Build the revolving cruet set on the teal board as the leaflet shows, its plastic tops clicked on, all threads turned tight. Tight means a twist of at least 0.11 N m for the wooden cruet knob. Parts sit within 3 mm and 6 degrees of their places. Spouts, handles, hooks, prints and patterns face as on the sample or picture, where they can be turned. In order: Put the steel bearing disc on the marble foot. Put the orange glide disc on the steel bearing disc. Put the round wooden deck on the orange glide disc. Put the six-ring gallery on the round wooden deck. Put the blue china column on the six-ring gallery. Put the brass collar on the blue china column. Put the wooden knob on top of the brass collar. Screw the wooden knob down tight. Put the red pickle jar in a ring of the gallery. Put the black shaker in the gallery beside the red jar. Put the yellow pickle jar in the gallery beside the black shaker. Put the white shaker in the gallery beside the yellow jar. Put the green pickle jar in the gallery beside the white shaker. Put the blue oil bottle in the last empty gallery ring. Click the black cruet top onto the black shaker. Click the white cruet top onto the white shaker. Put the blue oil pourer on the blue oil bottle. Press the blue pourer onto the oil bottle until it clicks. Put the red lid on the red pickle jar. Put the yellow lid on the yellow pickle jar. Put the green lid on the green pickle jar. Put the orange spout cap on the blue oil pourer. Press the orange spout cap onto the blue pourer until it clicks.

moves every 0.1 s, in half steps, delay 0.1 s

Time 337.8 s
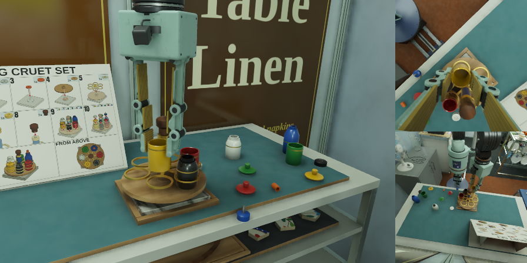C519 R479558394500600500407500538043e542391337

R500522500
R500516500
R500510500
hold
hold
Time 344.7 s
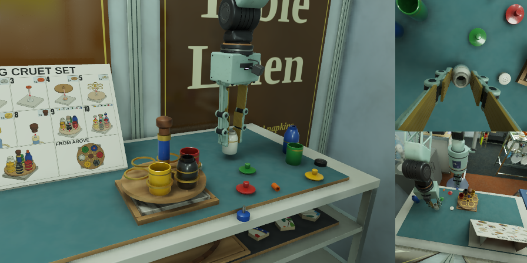C519 R522576466500600500425500434045e561417385

R401468454499486498500
R399470453500488500500
R400472452498488501500
R403474453499488503500
R400476452499486503500
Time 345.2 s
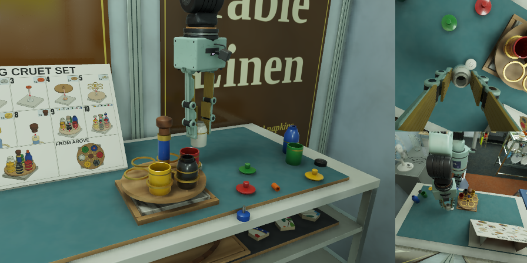C519 R497568454501600501433501425045e549413374

R400476452499484503500
R401476447498484501500
R406478441498486501500
R420482428499484503500
R436484414499484503500
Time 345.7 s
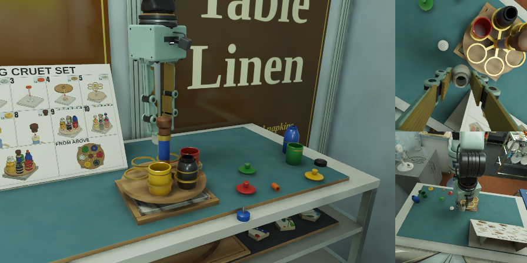C519 R472562440502600501444501417045e536413365

R460488399497484503500
R481494391496484502500
R499500387496486502500
R503504392498486501500
R504512415497486499500
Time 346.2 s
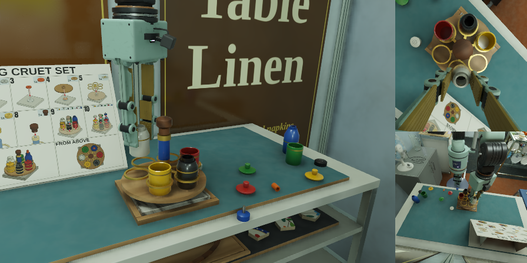C519 R465560413500600501456501410045e532404350

R502518445495488498500
R502516475495492498500
R501510493
hold
hold
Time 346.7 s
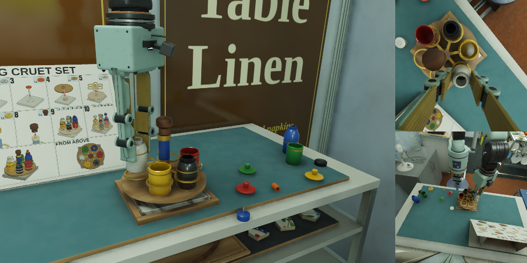C519 R466563403501600500463500407045e531401344

hold
R501510502
R503522501
R502530499
R502528499
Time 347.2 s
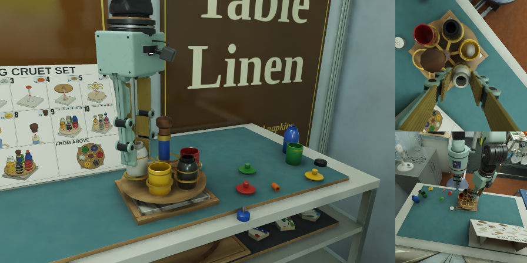C519 R466566403501600500463500407045e531402345

R500526500
R500524500
R500516500
R500508500500500500510
hold
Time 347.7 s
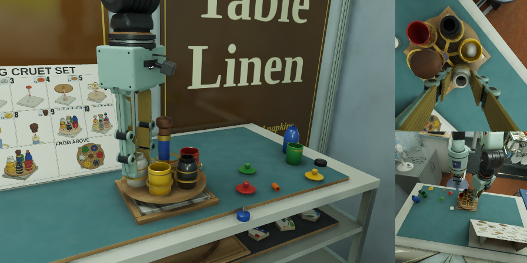C519 R466572403501600500463500407045e528405347

hold
hold
hold
hold
R500464500
R500428500
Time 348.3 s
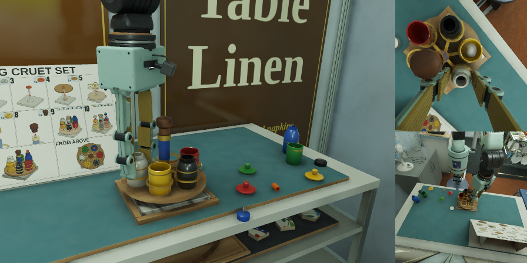C519 R466572403501600500463500407055e528405347

R502394499
R500390500
R498386501
R503386501498502501500
R511392506498506501500
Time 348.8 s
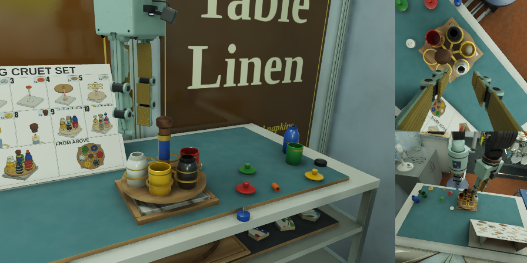C519 R466545403500600501463500407055e537394339

R529406516499512498506
R557446532499514498500
R584490546499514498500
R598522555497514499500
R599530553497512499500
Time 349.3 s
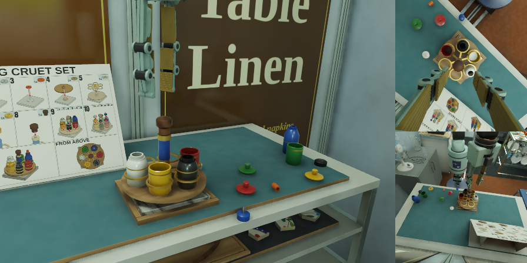C519 R479531411499600501453500412061e549387336

R599538551499512498500
R598538553501512497500
R595540552501512497500
R595540552501512497500
R596540550503512497500
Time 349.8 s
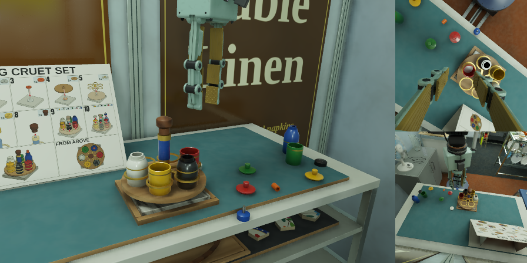C519 R504541424499600499444498417061e559387345

R594538550503512497500
R596540550503512497500
R596540554502512499500
R597540552502512499500
R594538550503512497500
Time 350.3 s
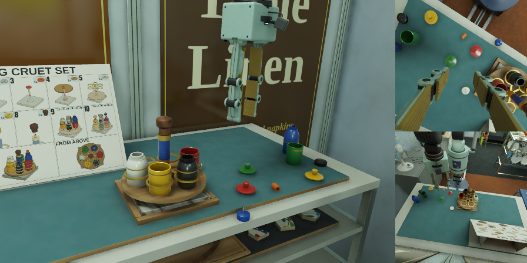C519 R528551438498600499436498424061e569390356

R596540550503512497500
R594540550503512497500
R597542552501512497500
R594540550501510497500
R594544550503510497500
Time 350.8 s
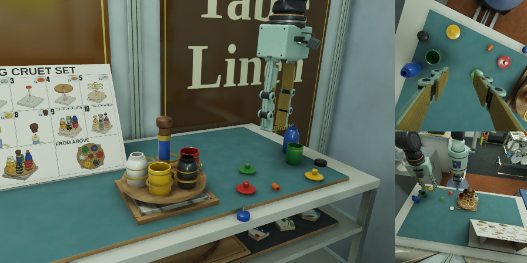C519 R555562452499600499427498431061e582397371

R589544548503510497500
R566540537503512497500
R544534525504512498500
R520522511504508498500
R506512504
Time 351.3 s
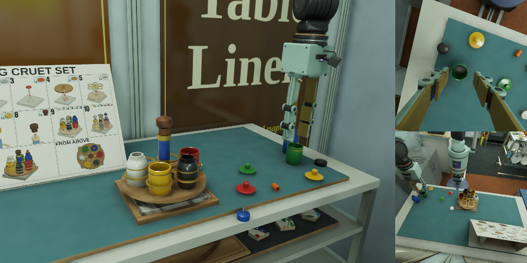C519 R570571460499600499422498438061e589403379

hold
R497500499501500497500
hold
hold
R500522500
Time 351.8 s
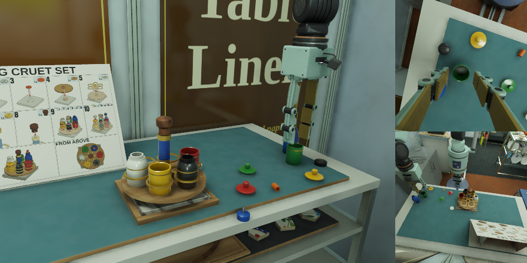C519 R570572461500600500421500438061e589403380

R500544500
R500550500
R500536500
R500516500
hold
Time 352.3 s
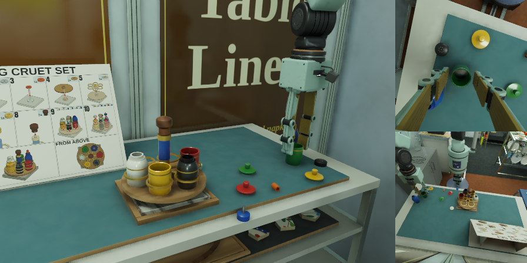C519 R570581461500600500421500438061e587408384

hold
R500500500500500500480
hold
hold
hold
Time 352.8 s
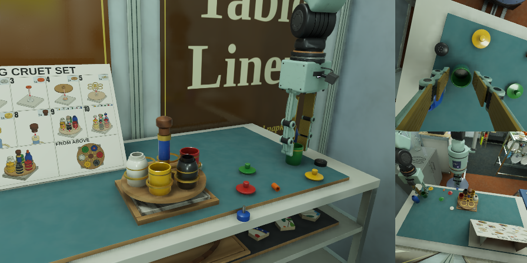C519 R570581461500600500421500438052e587408385

hold
hold
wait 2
R483474496
R459450492
R428442486
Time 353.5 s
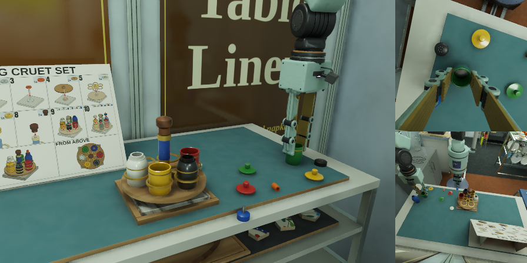C519 R569580461500600500421500439044e587407384

R405458483
R391472480
R386472478
R386476478
R387478477
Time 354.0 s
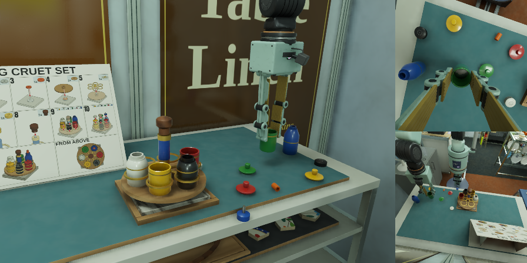C519 R546569456501600500421501439044e574403375

R387480477
R388480479
R388478479
R388480479
R388480475
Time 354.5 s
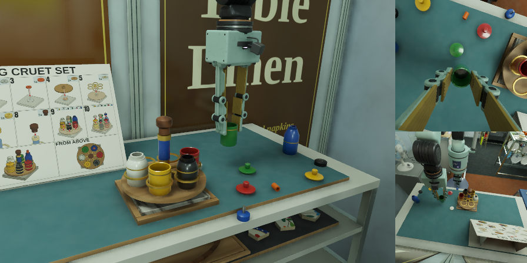C519 R517563450501600500421501439044e559404370

R389482470
R391484460
R397488449
R405492437
R411496426
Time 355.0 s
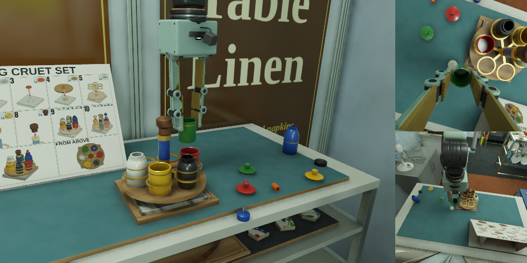C519 R489559440501600500421501439044e545406363

R416502419
R423508420
R442514438
R462518458
R483516481
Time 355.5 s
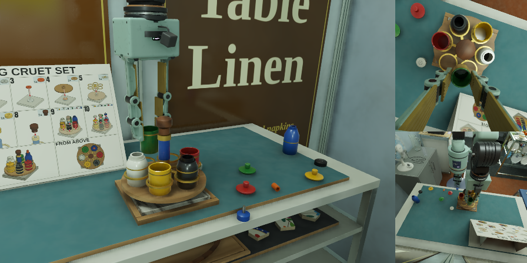C519 R469560421501600501421502439044e534405352

R496510495
hold
hold
R500500500
hold
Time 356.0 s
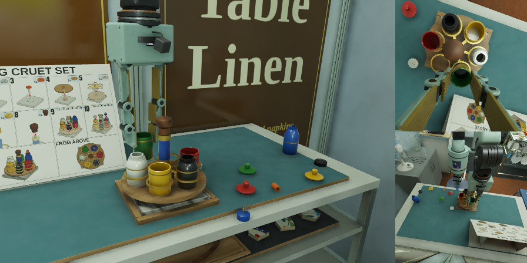C519 R466562419500600500421500438044e533406352

R500502500
R500510500
R500520500
R500528500
R500530500
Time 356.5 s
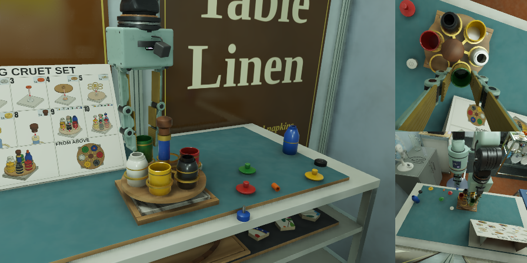C519 R466565419500600500421500438044e532407353

R500528500
R500524500
R500514500
R500506500500500500510
hold
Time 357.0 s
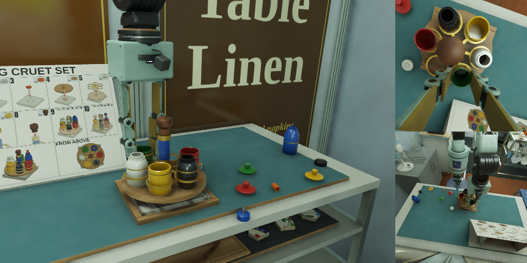C519 R466570419500600500421500438044e530410355

R500502500
hold
hold
hold
R500466500
R500430500
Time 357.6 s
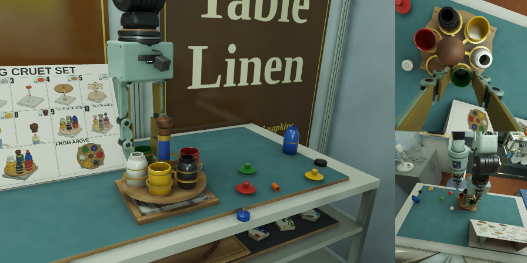C519 R466570419500600500421500438054e530410355

R508398503
R518400512500500500507
R548428529
R578458544
R597488556
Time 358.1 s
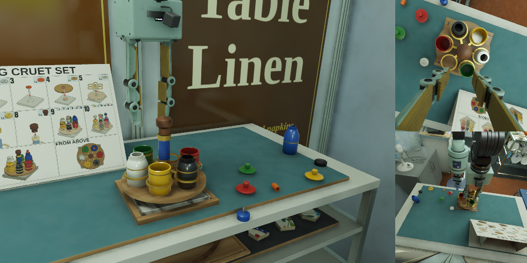C519 R475549424500600501421500438061e542399351

R600500559
R600508559
R600512559
R599512557
R599514557
